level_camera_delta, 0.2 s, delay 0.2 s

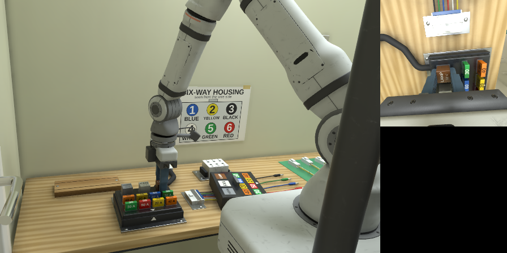R -50 433 830, 0 100 0, 35 0 -94, 26. Base. Camera 488, 2 30 95, 100 -7 0

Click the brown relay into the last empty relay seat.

R500500500500500500512 B500500500
